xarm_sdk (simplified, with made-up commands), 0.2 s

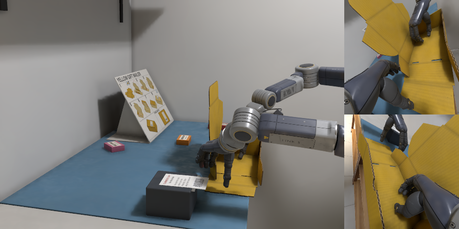R 608 -30 841, 9 9 -99, 72 68 13, 30, tips 15 24 124, 21 69 125, 4 69 125, -13 70 122, -28 72 109. L 657 203 862, 10 -17 -98, -52 83 -19, 90, tips 15 6 124, 20 -99 125, 4 -100 125, -13 -99 122, -28 -99 105. Base. Camera 609 1221 1253, 18 -96 -21, -98 -18 1
right.set_servo_cartesian([607.8, -30.1, 840.5, 172.6, 0.0, 133.3])
right.set_gripper_position(266)
right.move_thumb(14.8, 24.5, 124.2)
right.move_index(21.3, 69.4, 125.1)
right.move_middle(4.0, 69.5, 125.0)
right.move_ring(-12.7, 69.8, 121.5)
right.move_little(-27.5, 71.6, 108.8)
left.set_servo_cartesian([656.9, 203.0, 862.4, -168.8, -0.1, -148.0])
left.set_gripper_position(797)
left.move_thumb(14.7, 5.5, 124.4)
left.move_index(20.2, -99.5, 125.3)
left.move_middle(3.8, -99.5, 125.3)
left.move_ring(-12.7, -99.3, 122.0)
left.move_little(-27.8, -99.4, 105.0)
base.move(0.0, 0.0, 0.0)

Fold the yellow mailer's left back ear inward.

right.set_servo_cartesian([607.4, -31.4, 822.8, 172.4, 0.0, 133.3])
right.set_gripper_position(298)
right.move_thumb(15.9, 20.7, 125.4)
right.move_ring(-12.9, 69.9, 121.3)
right.move_little(-27.8, 71.4, 108.6)
left.set_servo_cartesian([628.5, 184.7, 861.4, -172.0, -0.2, -143.2])
left.set_gripper_position(798)
left.move_thumb(14.7, 5.4, 124.4)
left.move_index(20.7, -99.3, 125.4)
left.move_middle(3.6, -99.6, 124.7)
left.move_ring(-12.7, -99.5, 122.0)
left.move_little(-27.5, -99.4, 104.8)
base.move(0.0, -0.1, 0.0)
